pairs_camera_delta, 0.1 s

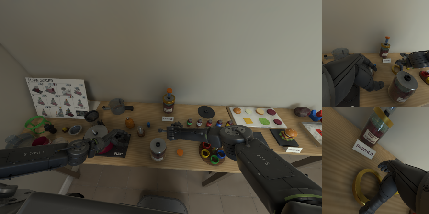R 92 173 809, 1 64 77, 39 -71 58, 81, tips 13 -22 97, 18 100 97, 3 101 98, -11 102 95, -24 98 77. L -167 160 573, 74 42 52, 4 75 -66, 20, tips 12 -16 105, 12 -62 106, 6 -36 62, -8 -34 56, -18 -33 50. Camera 748, 0 -66 -75

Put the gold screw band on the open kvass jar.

R: position x=+0 y=+9 z=+11 rotation rx=+0.1 ry=+0.0 rz=+0.0 thumb thumb_x=+0 thumb_y=+0 thumb_z=-1 index index_x=+0 index_y=+0 index_z=+0 middle middle_x=+0 middle_y=+0 middle_z=+1 ring ring_x=+0 ring_y=+0 ring_z=+0 little little_x=+0 little_y=+0 little_z=-1 | L: position x=+0 y=+0 z=+0 grip=+1 thumb thumb_x=+0 thumb_y=+0 thumb_z=+0 index index_x=+0 index_y=+0 index_z=+0 middle middle_x=+0 middle_y=+0 middle_z=+0 ring ring_x=+0 ring_y=+0 ring_z=+0 little little_x=-1 little_y=+0 little_z=-1
